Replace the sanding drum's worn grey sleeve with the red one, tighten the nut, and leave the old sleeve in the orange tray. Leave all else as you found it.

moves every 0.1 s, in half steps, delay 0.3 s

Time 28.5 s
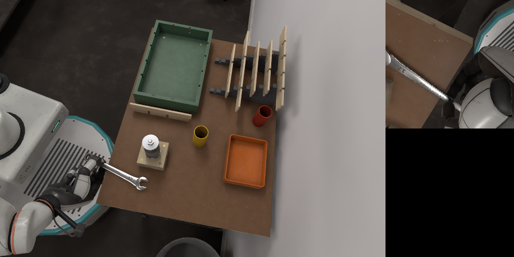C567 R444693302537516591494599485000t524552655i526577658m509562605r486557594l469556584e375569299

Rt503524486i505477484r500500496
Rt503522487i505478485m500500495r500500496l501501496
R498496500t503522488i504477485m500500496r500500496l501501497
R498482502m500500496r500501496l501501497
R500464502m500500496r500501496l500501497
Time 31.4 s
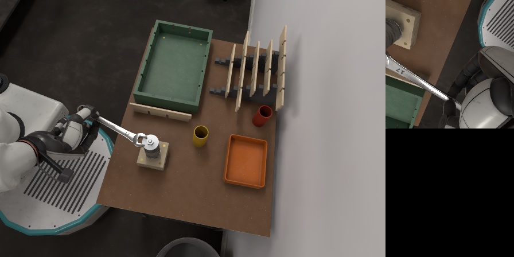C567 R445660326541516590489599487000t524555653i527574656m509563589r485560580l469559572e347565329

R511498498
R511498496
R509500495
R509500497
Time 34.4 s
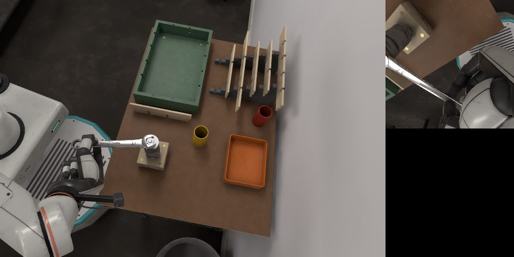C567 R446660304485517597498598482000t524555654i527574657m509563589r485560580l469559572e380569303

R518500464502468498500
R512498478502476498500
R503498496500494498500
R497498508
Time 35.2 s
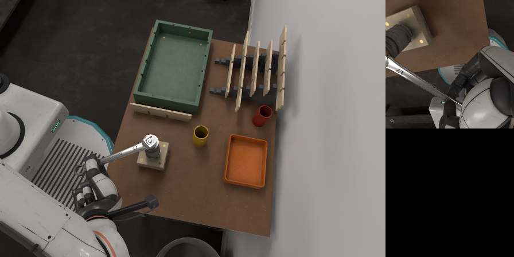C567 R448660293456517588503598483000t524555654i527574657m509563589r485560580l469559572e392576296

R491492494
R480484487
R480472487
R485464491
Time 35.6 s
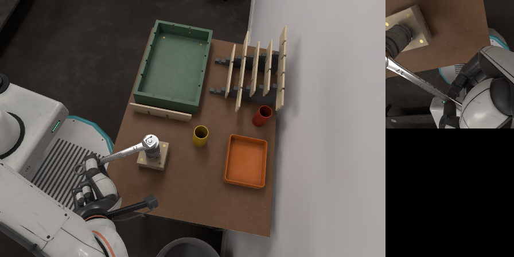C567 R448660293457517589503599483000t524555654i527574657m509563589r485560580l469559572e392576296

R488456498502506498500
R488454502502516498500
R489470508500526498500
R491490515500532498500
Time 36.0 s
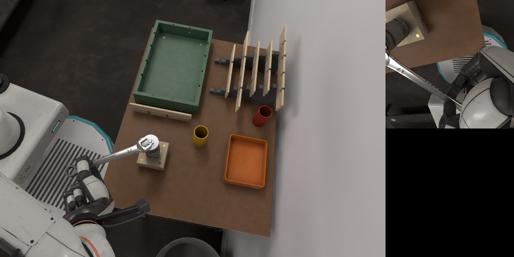C567 R444655291458517589503598483000t524555654i527574657m509563589r485560580l469559572e389574296

R491498517502536498500
R491498517500536498500
R491498519498536498500
R491498521498538498500
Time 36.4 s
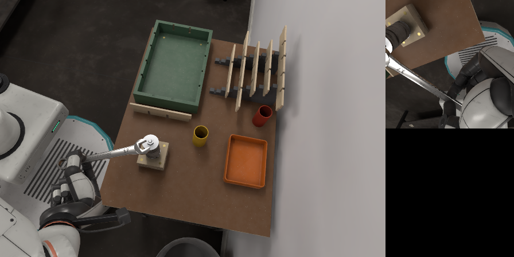C567 R443649293475517595501599483000t524555654i527574657m509563589r485560580l469559572e380570300

R491498519498538498500
R491504519498536498500
R493536517498530498500
R496570513498522498500
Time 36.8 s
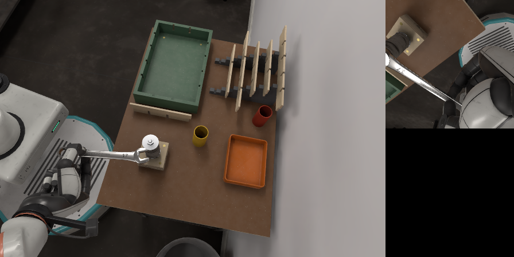C567 R443649297503516599498599484000t524555654i527574657m509563589r485560580l469559572e370566308

R497592508500512500500
R498604502498506502500
R498610500498504502500
R498604502498504500500
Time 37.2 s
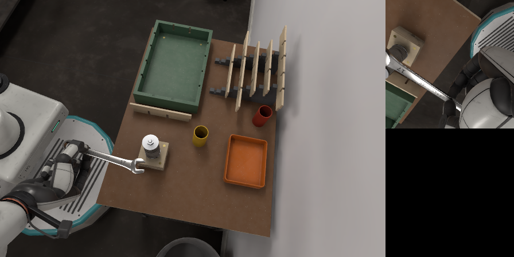C567 R443657301526516595496599485000t524555654i527574657m509563589r485560580l469559572e363565314

R498588502
R498570500
R498548500
R496532501
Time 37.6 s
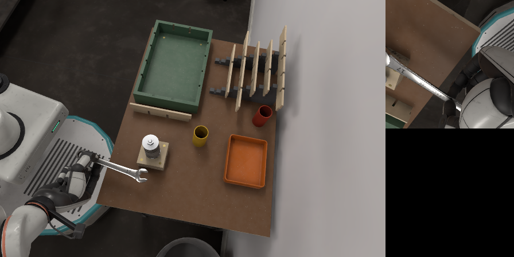C567 R443682301529514595496599487000t524555654i527575657m509563589r485560580l469559572e374568301

R498514502
hold
hold
hold
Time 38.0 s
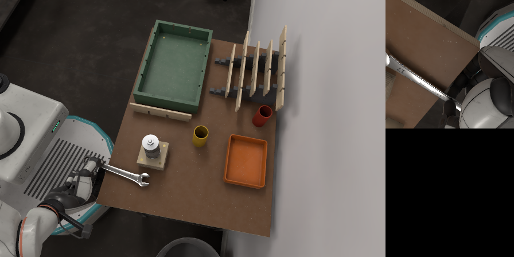C567 R443692301529515595496599486000t524555654i527575657m509563589r485560580l469559572e377570297

R498500500498500500500t502511495i502488493m500501500
Rt501500500i500499500m500499500
Rt500499500i500501500m500499500
Rt500499500i500501500m500499500
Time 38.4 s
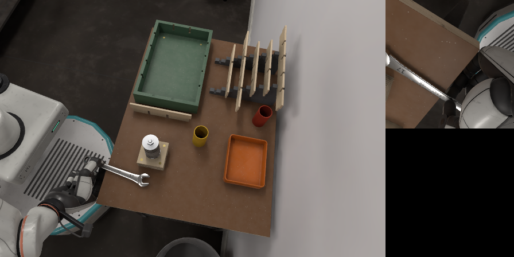C567 R443692301529516594495599485000t524555654i527574657m509563589r485560580l469559572e377570297

Rt500499499i500501499m500501500
Rt500498499i500502499
Rt500491500i499511499m500498504r500499502l501498504
Rt500488501i498516499m500499510r500497509l500498504
Rt500491501i498512500m500498511r500498508l501498508
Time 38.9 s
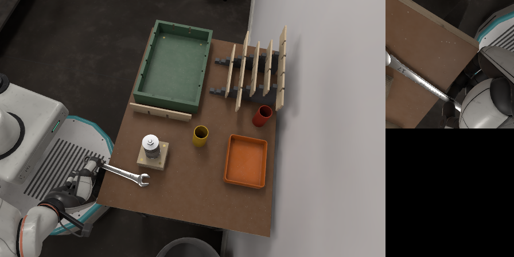C567 R443693301529516594495599484000t524553654i526577657m509562589r485560580l469559572e377570297

Rt500497500i499504500m500500509r500499505l501498506
Rt500501500m500501507r500500503l501500505
Rr500500503l500500502
R497496491r500500503l500500503
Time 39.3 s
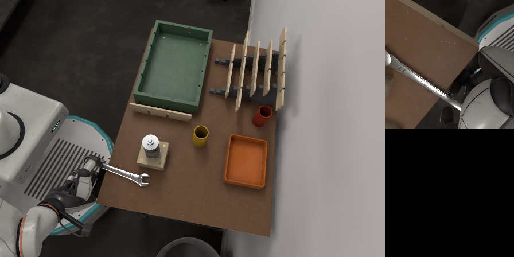C567 R443692301529516594495599484013t524542654i524592656m509561598r486557587l469557577e377570297

R492494476r500500503
R487484466496500501500t499494500i499505500r500500503
R483466465489500504500t498488502i498511502l501500501
R485444477479500507500t496484511i497516512
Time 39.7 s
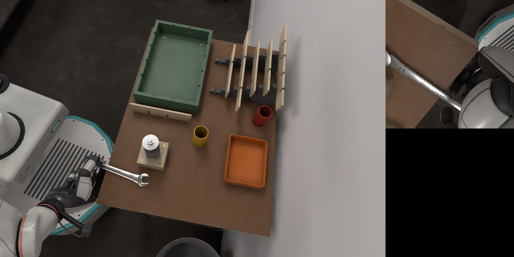C567 R443692300529516594495599484012t524543654i524591656m509562605r486558591l469556582e377570297

R491426494470498509500t497485518i497517521
R495414507466498511500t502485518i499514517
R508410513461494514500t502490511
R524408516455490517500t500495505
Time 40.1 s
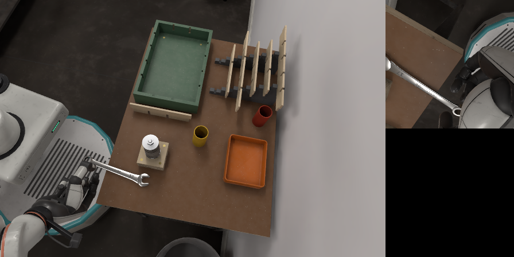C567 R440686293529525592492597476028t522532658i523602661m509562605r486557594l470556584e371567303

R539412519451492516500t500499501
R547422524452496510500t501499500
R543436523456506499500t500499500i500501501
R533448522460516485500
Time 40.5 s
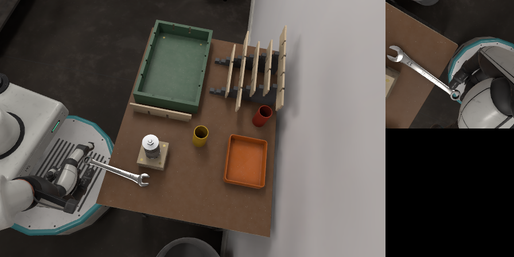C567 R441668294523555580484583447051t523517676i521616677m509562605r486558594l470556584e354564323

R523458520463524476500t498500500
R517464517466528472500
R521468518466528472500
R531470519465528478500
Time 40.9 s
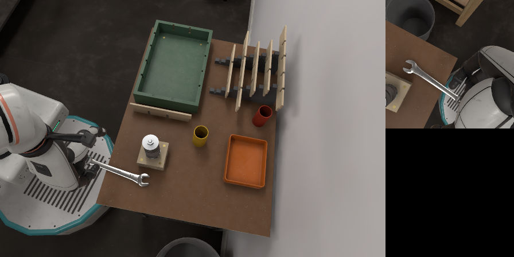C567 R451655297527580554480559422052t522516677i521617678m509562605r486558594l470556584e340566327

R547480522468520495500
R561494522473512514500
R567504523476508522500
R563510525470512507500
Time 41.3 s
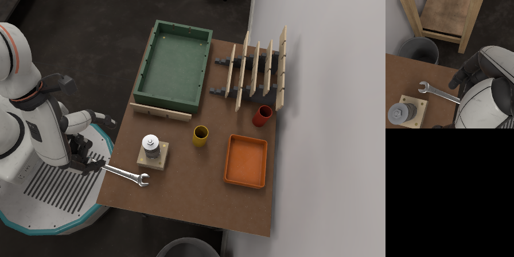C567 R458647301552583519471538412052t521517677i521617678m509562605r486558594l470556584e331568321

R555514525464516486500
R543514523460516471500
R536516518463514468500
R528528515469512468500
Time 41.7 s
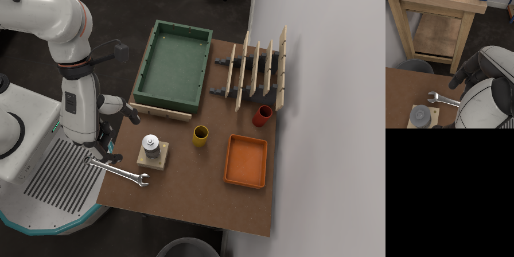C567 R470647304545590499462518409052t521516677i521617678m509562605r486558594l470556584e350564320

R522544512474510473500
R511548506486506486500
R502540500497502495500
R497520495
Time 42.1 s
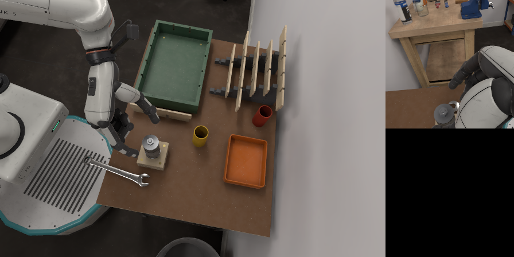C567 R480650308561573470454502411052t521516677i521617678m509562605r486558594l470556584e364565324

hold
R498500498
hold
R495500503
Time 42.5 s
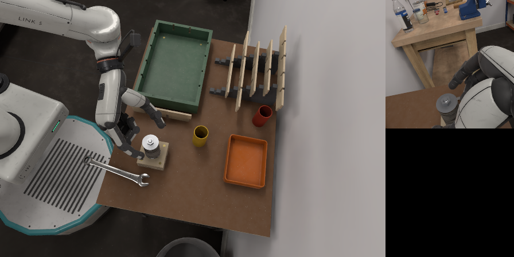C567 R482658308565566464452500412052t521516677i521617678m509562605r486558594l470556584e372566328

R476498533
R462500561
R486500563
R517500545
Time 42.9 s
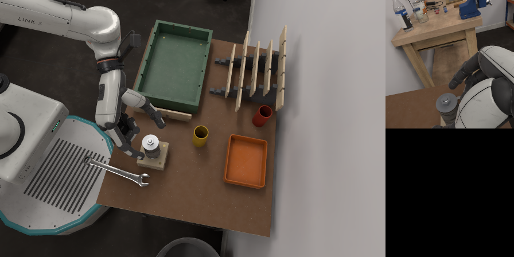C567 R482658309565567464452500412052t521516677i521617678m509562605r486558594l470556584e372566328

R522502504
R515500468
R522498451
R540498456i501500500
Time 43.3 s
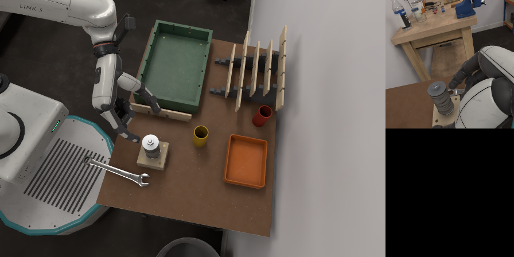C567 R479658321565566463451500413052t521516677i521617678m509562605r486558594l470556584e373566331

R554498482
R554498505i501494500
R538498492i501490500
R509498471i501486500
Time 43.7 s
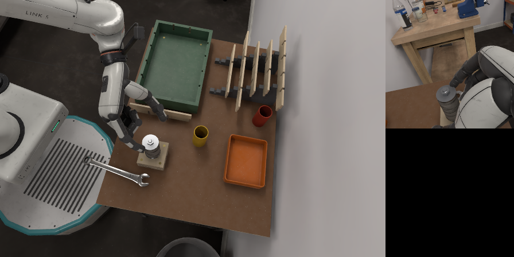C567 R484659313565567463451500413054t521516677i520622678m509562605r486558594l470556584e375567330

R460498473i500490499
R424498494i500499500
R422496530i499503500
R444498556
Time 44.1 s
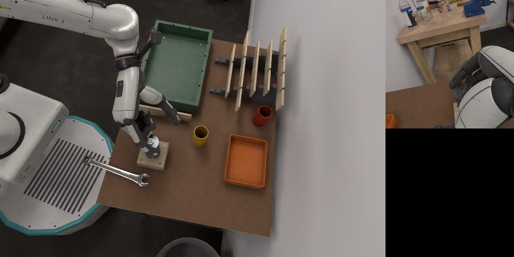C567 R492659310565567464451499413051t521516676i522615678m509562605r486558594l470556584e380568331

R486500561
R517500545i500501500
R523502506
R515500468
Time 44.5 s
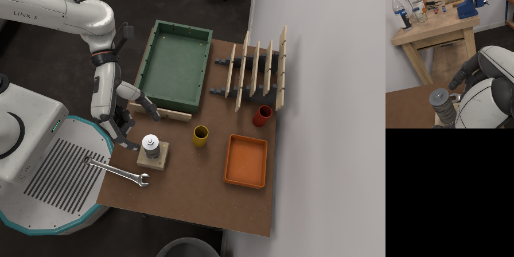C567 R477658315566566464452500412051t521517676i521615678m509562605r486558594l470556584e370565329

R522498453
R539498458
R554498482i502498501
R556498503i502494501
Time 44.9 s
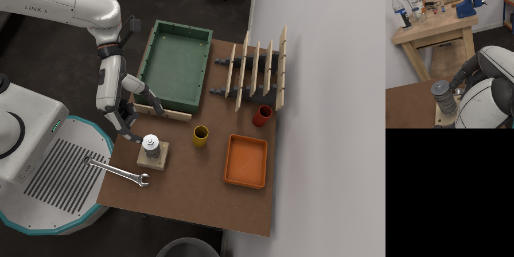C567 R481659318565567463451499413051t521517676i520616677m509562605r486558594l470556584e374566331

R537498494i502490501
R507500471i500487500
R460498473i500491500
R427496488i499499500
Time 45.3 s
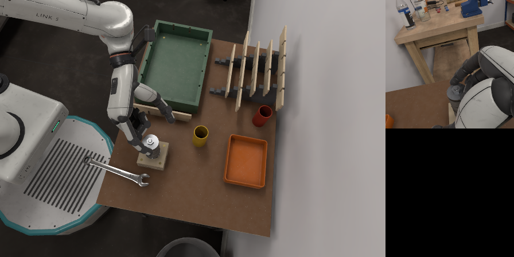C567 R490658313565567463451500413056t521517676i522626678m509562605r486558594l470556584e380568332

R443496499i499503500
R480500499
hold
R500500498
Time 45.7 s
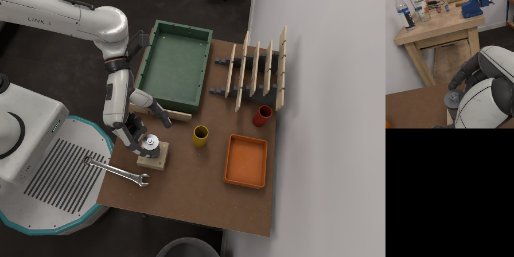C567 R484658309565567464452500412050t521516676i522613678m509562605r486558594l470556584e373566329

hold
hold
R498498498
hold
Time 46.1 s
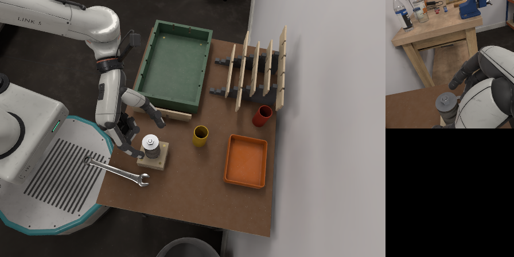C567 R482658309565567464452500412051t521517676i521616678m509562605r486558594l470556584e372566328

hold
R498498498
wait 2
R477498529
R460498558
R484498562
R517500545
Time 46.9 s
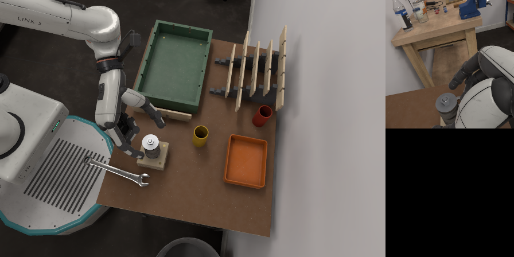C567 R481658309565567464452500412051t521517676i521616678m509562605r486558594l470556584e371566328

R523502506
R515500468
R520498453
R537498458
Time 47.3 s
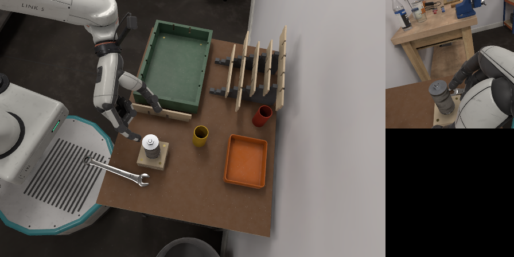C567 R480658321565567463451499413051t521517676i521616678m509562605r486558594l470556584e373566331

R554498482i502498500
R556498503
R538498492i502492500
R507498471i500488500
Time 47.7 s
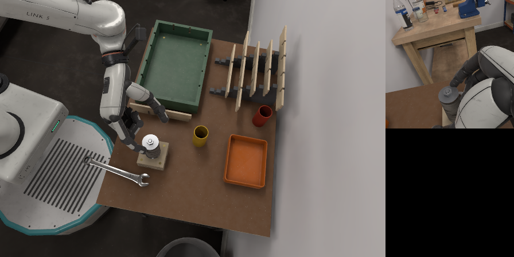C567 R485658312565567463451500413054t521517676i520622678m509562605r486558594l470556584e375567330

R460498473i500492500
R424498494i499499500
R422496530i499502500
R444498556i499503500
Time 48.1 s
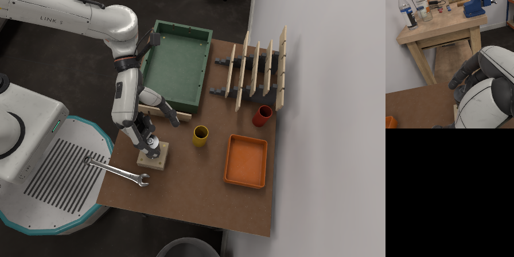C567 R491658309565567464452500413051t521516676i522615678m509562605r486558594l470556584e380568331

R484500560
R517500545
R523500506
R515500470
